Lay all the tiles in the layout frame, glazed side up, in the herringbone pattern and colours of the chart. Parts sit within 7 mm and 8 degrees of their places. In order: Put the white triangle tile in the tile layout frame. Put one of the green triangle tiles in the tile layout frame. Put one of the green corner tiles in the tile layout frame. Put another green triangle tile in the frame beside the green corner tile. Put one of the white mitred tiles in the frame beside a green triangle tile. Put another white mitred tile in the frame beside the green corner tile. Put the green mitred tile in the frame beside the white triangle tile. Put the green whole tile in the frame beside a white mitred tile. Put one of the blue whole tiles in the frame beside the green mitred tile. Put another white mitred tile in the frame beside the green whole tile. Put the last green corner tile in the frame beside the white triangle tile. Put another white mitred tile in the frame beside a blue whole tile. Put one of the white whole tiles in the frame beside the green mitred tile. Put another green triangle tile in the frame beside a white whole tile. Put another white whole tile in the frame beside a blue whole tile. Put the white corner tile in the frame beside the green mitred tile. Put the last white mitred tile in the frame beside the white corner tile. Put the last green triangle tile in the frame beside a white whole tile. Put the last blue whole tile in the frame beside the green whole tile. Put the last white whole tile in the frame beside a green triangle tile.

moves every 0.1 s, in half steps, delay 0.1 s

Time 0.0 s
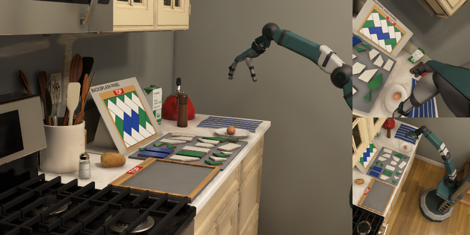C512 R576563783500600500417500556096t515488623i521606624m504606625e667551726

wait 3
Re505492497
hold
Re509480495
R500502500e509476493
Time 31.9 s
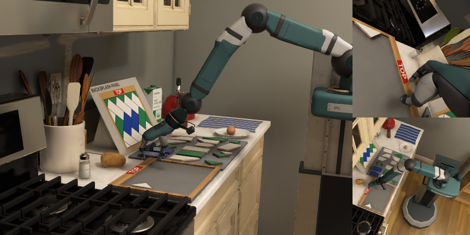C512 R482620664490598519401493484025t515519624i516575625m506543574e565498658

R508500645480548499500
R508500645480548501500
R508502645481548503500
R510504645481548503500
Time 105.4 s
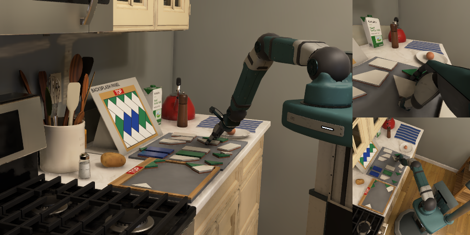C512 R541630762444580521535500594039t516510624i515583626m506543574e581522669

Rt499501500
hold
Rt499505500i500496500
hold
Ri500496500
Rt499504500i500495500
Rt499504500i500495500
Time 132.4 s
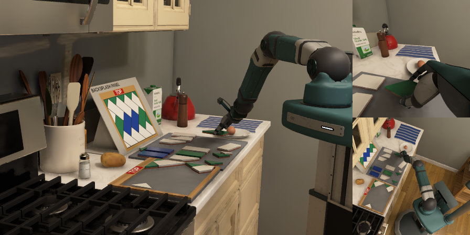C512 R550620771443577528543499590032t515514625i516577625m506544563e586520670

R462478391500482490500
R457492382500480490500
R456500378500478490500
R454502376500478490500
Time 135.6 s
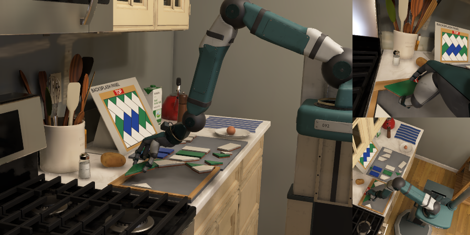C512 R473619629455585474443495582032t516514624i515577625m506545562e543494611

B498500504
B492500500
B483500499
R502498502 B474500500
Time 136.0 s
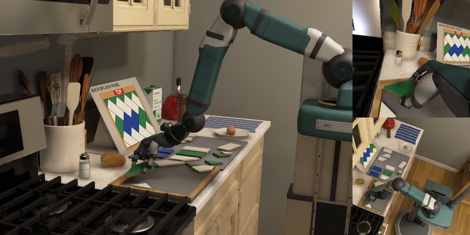C512 R473619629455585474442495581032t516514624i516577625m506545562e543495611

B465500500
B458500500
B451500500
B445500500
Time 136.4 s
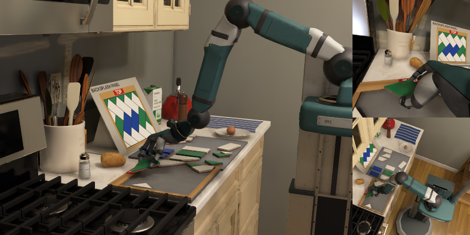C512 R479619644455585474442495581032t516514624i516577625m506545562e548494623

B439500500
B434500500
B432500500
B429500500
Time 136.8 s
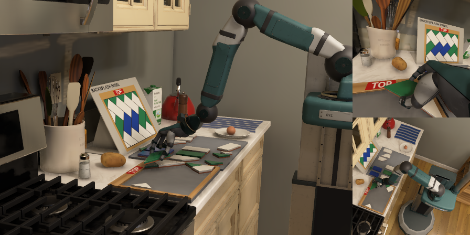C512 R487619669455585473442495581032t515514624i516577625m506545562e556494647

B427500500
B426500500
B428500500
B430500500
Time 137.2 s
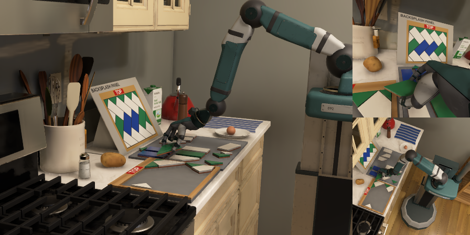C512 R498619698455585473442495581032t515514624i516577625m506545562e567494676

B432500500
B437500500
Rt502512499i500489499 B442500501
B448500501
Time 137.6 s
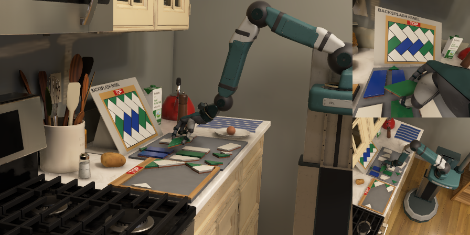C512 R507619724455585473442495581032t515514624i516577625m506545562e576494703

B453500500
B461500500
B469500500
B478500500
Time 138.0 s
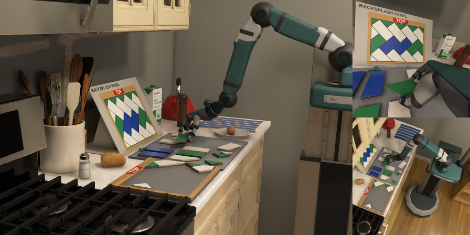C512 R513619741455585473441495581031t516515624i514578625m506545562e583494721

B487500500
hold
hold
R499496496 B500500500
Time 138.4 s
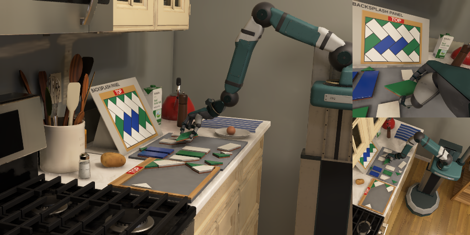C512 R515619746455585473441495581031t516515624i514578625m506545562e585494728

R498484484502496498500t500511499
R495472467505490497500
R489458438507480495500
R484454408509472493500
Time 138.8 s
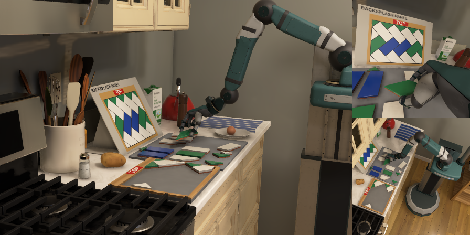C512 R514615741458587473437494578032t516515624i514578625m506545562e586492725

R481468386511464492500
R479486373514460490500
R475496369515458492500
R476498367515458492500
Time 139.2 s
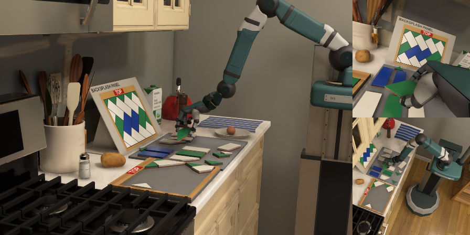C512 R510610717471591472419492558032t516515624i514578625m506545562e586485714

R478498365513458492500
R478498363513460494500
R480498363515460496500
R478498363515458496500
